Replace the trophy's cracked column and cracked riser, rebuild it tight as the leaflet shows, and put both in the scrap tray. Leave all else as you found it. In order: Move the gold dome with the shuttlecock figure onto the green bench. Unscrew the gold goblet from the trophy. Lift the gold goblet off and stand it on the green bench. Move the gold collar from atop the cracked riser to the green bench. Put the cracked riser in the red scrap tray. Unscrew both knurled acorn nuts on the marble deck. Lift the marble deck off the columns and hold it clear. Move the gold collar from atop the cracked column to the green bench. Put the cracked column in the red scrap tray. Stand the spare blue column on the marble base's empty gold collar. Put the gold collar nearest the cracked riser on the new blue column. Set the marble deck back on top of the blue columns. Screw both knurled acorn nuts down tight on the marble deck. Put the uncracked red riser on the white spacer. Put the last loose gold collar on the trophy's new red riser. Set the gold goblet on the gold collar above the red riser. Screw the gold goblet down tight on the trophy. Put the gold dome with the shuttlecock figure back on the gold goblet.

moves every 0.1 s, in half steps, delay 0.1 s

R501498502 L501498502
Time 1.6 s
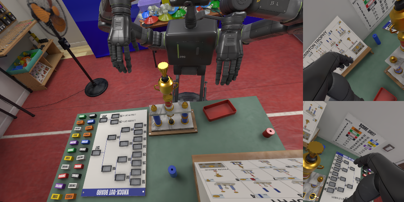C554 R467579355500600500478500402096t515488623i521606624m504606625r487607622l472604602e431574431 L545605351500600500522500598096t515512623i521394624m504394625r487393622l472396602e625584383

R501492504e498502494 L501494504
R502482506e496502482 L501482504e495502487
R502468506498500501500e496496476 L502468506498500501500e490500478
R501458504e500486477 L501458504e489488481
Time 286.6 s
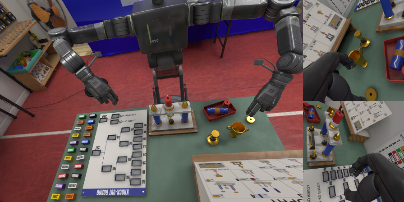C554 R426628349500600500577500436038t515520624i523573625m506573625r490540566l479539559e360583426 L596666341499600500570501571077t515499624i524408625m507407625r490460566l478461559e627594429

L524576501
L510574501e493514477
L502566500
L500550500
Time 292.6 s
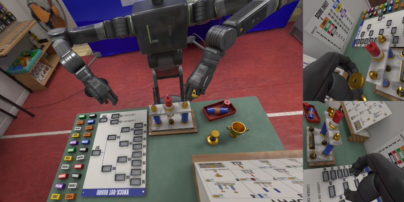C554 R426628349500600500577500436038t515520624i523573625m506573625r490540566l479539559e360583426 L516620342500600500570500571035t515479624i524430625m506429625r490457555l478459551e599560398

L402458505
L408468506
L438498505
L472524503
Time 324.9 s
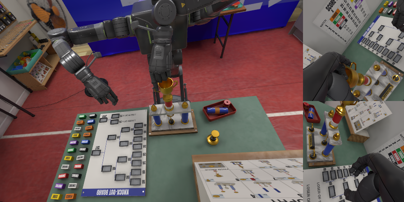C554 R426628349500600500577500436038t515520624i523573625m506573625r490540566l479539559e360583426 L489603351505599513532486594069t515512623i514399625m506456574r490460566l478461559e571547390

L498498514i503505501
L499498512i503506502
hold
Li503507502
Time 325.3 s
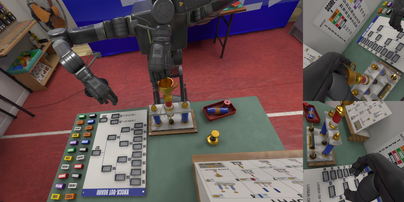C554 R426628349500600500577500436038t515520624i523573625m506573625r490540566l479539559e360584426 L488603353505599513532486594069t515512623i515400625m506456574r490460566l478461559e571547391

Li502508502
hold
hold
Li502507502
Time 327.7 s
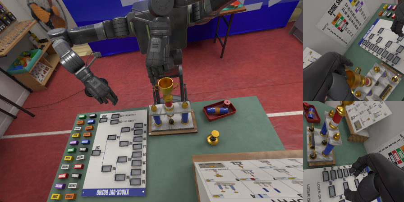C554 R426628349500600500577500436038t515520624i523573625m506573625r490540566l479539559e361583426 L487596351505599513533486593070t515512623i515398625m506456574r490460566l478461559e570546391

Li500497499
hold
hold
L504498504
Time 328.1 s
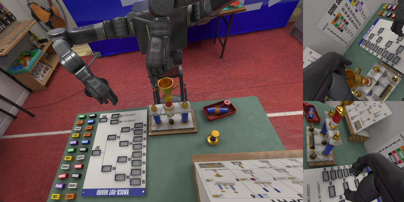C554 R426628349500600500577500436038t515520624i523573625m506573625r490540566l479539559e361583426 L487596351505599513533486593070t515512623i515397625m506456574r490460566l478461559e570546391

hold
hold
hold
hold
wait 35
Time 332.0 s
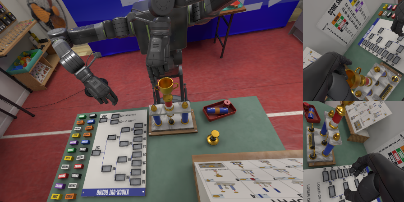C554 R426628349500600500577500436038t515520624i523573625m506573625r490540566l479539559e361583426 L488596351505599513533486593071t515512623i515396624m506456574r490460566l478461559e570546391

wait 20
L512476497t500496501i500501500
L523458489500500502500t500492502
L550464476499498512500t500487503i500507502m500500499r500500499e546506513
L576482463500496520500t500497501i499500500m500500501r499500500e576526516
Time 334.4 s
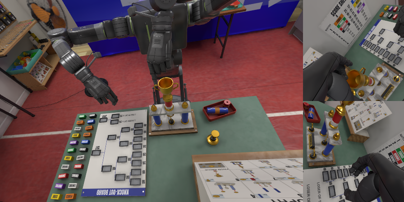C554 R426628349501600500577499436038t515520624i523573625m506573625r490540566l479539559e361583426 L494590347500599513533488594058t515502625i515403626m506456573r490460566l478461559e575546393

L595494453501494524500t500496501i500501500m499500500r500500499e588542514
L599498449501494524500t500490501i500508501m500500498r500499498l500500498e586550515
L599498447501494524500t501480501i501518502m500500497r500500497l501500497e576550518
L597500447501494524500t500506499i500496499m500500501r500500501l500500501e568552519
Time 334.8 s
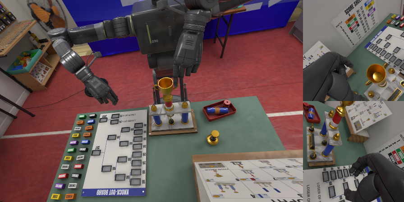C554 R426628349500600500577500436038t515520624i523573625m506573625r490540566l479539559e361583426 L512590337483598514531492595044t515493626i515412628m506456572r490460564l479461557e593556396

L595500449500494522500l500500502e561550519
L597498451500494522500e552548518
L597500449501496524500i500496499e544546517
L595506451501496524500
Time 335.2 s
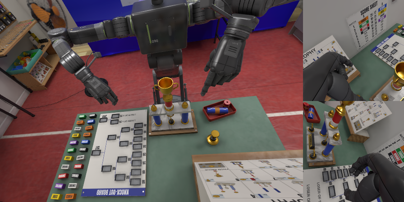C554 R426628349500600500577500436038t515520624i523573625m506573625r490540566l479539559e360583426 L532590325466593514528496596061t515505625i515401626m506456574r490460566l478461559e605566400

L589518454501494524500
L578534459500494522500
L559554471500496514500
L536564482499498506500
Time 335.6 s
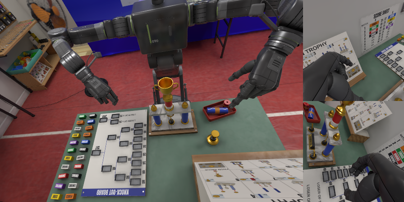C554 R426628349500600500577500436038t515520624i523573625m506573625r490540566l479539559e360583426 L548597316452587513526500597062t515506625i515401625m506456574r490460566l478461559e610577402

L519570492e510526503
L508570499
L502570502500500500500
L500570502
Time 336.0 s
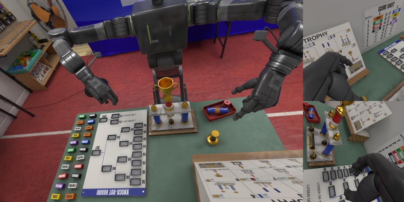C554 R426628349500600500577500436038t515520624i523573625m506573625r490540566l479539559e360584426 L550613315452587513525500597062t515506625i515401625m506456574r490460566l478461559e613583403

L500568502
L500568504
L500568504
L500568502e502522500
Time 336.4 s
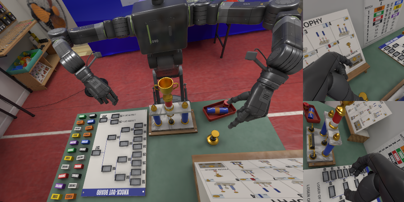C554 R426628349500600500577500436038t515520624i523573625m506573625r490540566l479539559e360584426 L550628315452587513525500597062t515506625i515401625m506456574r490460566l478461559e614589403

L500570502e500518498
L500568502
L498570504
L500568502
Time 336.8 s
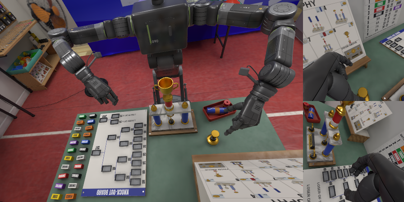C554 R426628349500600500577500436038t515520624i523573625m506573625r490540566l479539559e360584426 L550644315452587513525500597062t515506625i515401625m506456574r490460566l478461559e614594402

L500568502
L500568502
L500568502
L502568502e491526491
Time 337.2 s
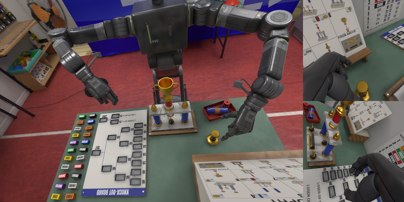C554 R426628349500600500577500436038t515520624i523573625m506573625r490540566l479539559e360584426 L550659315452587513525500597062t515506625i515401625m506456574r490460566l478461559e613602401

L500570502
L500568502
L500568504
L500566502
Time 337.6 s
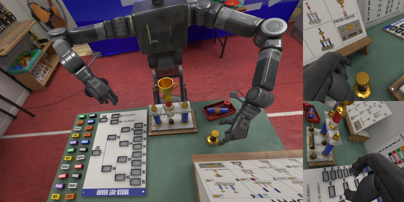C554 R426628349500600500577500436038t515520624i523573625m506573625r490540566l479539559e360584426 L550674315451586513525500597062t515506625i515401625m506456574r490460566l478461559e610609400

L500560502
L500546502
L500526502
L502506502
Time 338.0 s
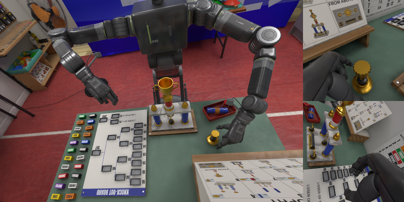C554 R426628349500600500577500436038t515520624i523573625m506573625r490540566l479539559e360584426 L550685315451586513525500597062t515506625i515401625m506456574r490460566l478461559e608615399

hold
hold
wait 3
L498496500
hold
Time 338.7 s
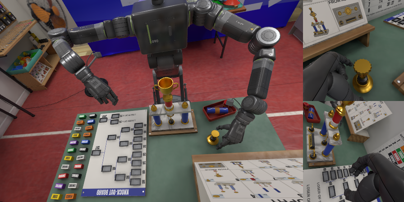C554 R426628349500600500577500436038t515520624i523573625m506573625r490540566l479539559e360584426 L550684315452587513525500597062t515506625i515401625m506456574r490460566l478461559e608615399

hold
hold
L492516503t500496500i500505500
L483532506
L481536506t500496500i500504500
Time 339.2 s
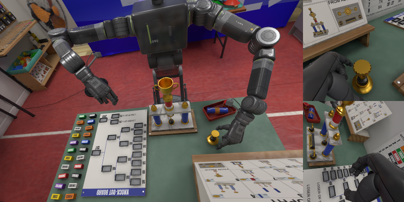C554 R426628349500600500577500436038t515520624i523573625m506573625r490540566l479539559e360584426 L549687315452587513525500597058t515503625i515404626m506456574r490460566l478461559e606617398

L485526506t500497500i500504500e489508491
L491514505t500497500i500504500
L496500502t500497500i500504500
Lt500497500i500504500
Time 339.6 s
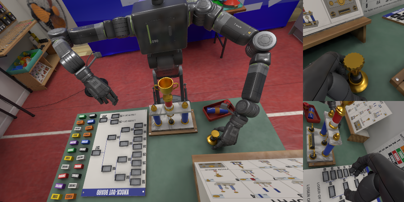C554 R426628349500600500577500436038t515520624i523573625m506573625r490540566l479539559e360584426 L546692315452587513525500597051t515499625i515409626m506456574r490460566l478461559e605618397

Lt500497500i500504500
Lt500497500i500504500
Lt500497500i500504500
L500500502t500497500i500504500
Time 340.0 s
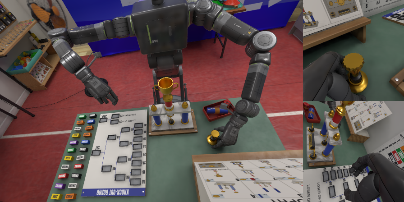C554 R426628349500600500577500436038t515520624i523573625m506573625r490540566l479539559e360584426 L546692315452587513525500597044t515495625i515415626m506456574r490460566l478461559e605618397

Lt500497500i500504500
Lt500497500i500505500
Lt500497500
Lt500497500i500499500
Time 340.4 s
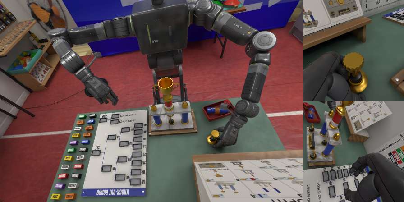C554 R426628349500600500577500436038t515520624i523573625m506573625r490540566l479539559e360584426 L546692315452587513525500597039t515492625i515420626m506456574r490460566l478461559e605618397

Lt500497500
Lt500502500
Lt500494499i500510499m500500499r500500499l501500499
Lt501484498i502519497m500500497r500500497l501500497
Lt501477497i502524495
L500496502m500500497r500500497l501500497
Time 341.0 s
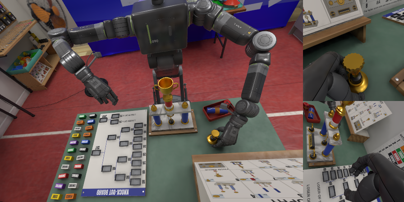C554 R426628349500600500577500436038t515520624i523573625m506573625r490540566l479539559e360584426 L546692315452587513525500597035t515489624i515422625m506456572r490460564l479461557e605618397

Lt501475496i502524495m500500497r500500497
Lt502475496m500500497l500500498
L500492502m500500497r500500497l500500498
L500472502m500500497l500500498
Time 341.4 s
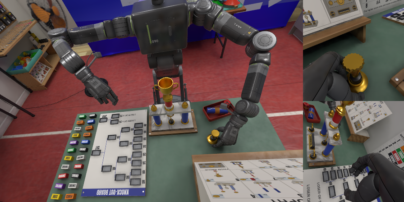C554 R426628349500600500577500436038t515520624i523573625m506573625r490540566l479539559e360584426 L546692316452587513525500597035t515489624i515422625m506456568r490460561l479461555e605618397

L498448502m500500497r500499497l500499498
L493426511
L486412520m501500497l500499498
L477402527m500499498r500499499e523428509
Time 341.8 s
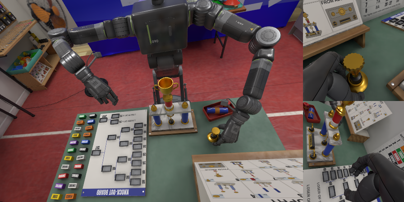C554 R426628349500600500577500436038t515520624i523573625m506573625r490540566l479539559e360584426 L545681317452587512525500597034t515489624i515422625m506456565r490459558l479460552e609609399

L472400533
L470400536
L470402536m500499499r499499499l500499500
L470402536
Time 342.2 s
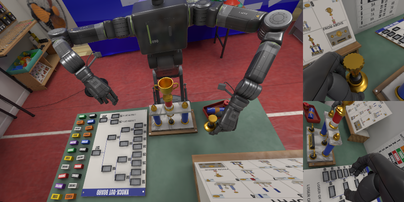C554 R426628349500600500577500436038t515520624i523573625m506573625r490540566l479539559e360584426 L539660323452587512525500597035t515489624i515422625m506455563r490458557l478459551e613595402

L470400536e510450517
L470402536e506452513
L470400536e504454514
L470400536e501460512
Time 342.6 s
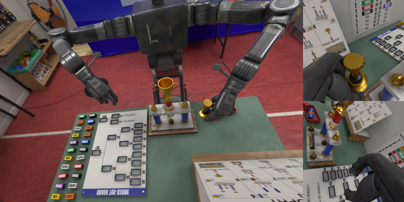C554 R426628349500600500577500436038t515520624i523573625m506573625r490540566l479539559e360583426 L532639330452587512525500597035t515489624i515422625m506454562r490458556l478458551e615585406

L470400538e499458512
L470400538
L470402536
L470402536
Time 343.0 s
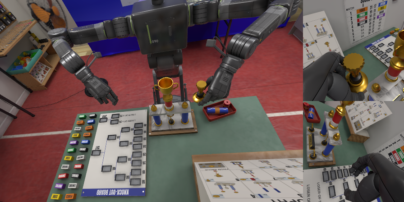C554 R426628349500600500577500436038t515520624i523573625m506573625r490540566l479539559e360584426 L526619338452587512525500597035t515489624i515422625m506454562r490458556l478458551e615576408

L470402536
L463402532e482454498
L453412527e471446491
L431432514
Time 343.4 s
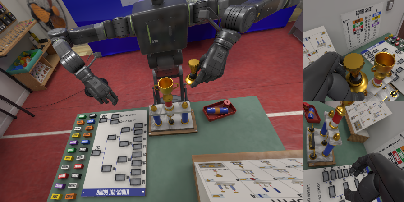C554 R426628349500600500577500436038t515520624i523573625m506573625r490540566l479539559e360584426 L518598344452587512525500597035t515489624i515422625m506454562r490458556l478458551e611567408

L413458500
L406486486
L413508481e434472453
L442528488
